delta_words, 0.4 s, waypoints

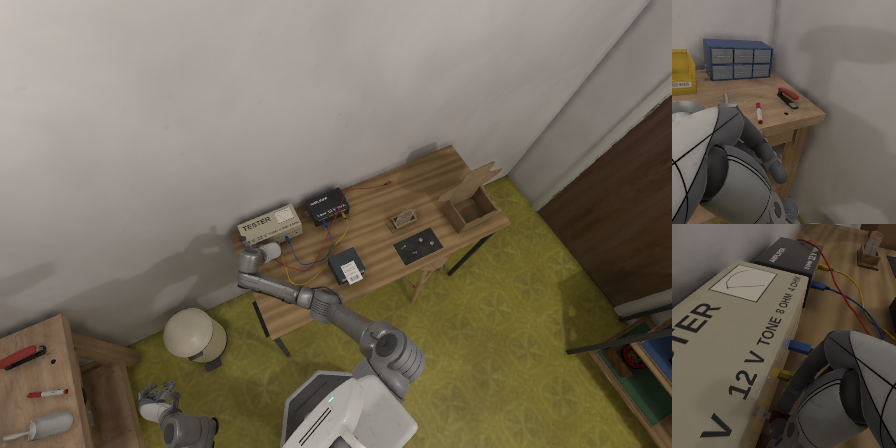R -239 1484 589, -29 90 32, 90 14 41, 0, tips 17 37 122, 20 58 122, 7 49 68, -11 47 60. L -521 1321 49, -14 73 67, 98 -1 21, 7, tips 17 -33 122, 18 -68 124, 7 -46 80, -11 -43 71. Base. Camera 1521, 3 90 43, 100 -4 0

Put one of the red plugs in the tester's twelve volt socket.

R left 3 away 5 tipaway 0 close 1t497516494i502484490m500500500r501500499 L right 0 close 1t500501500i500500500m500500500r500500500 B500500500
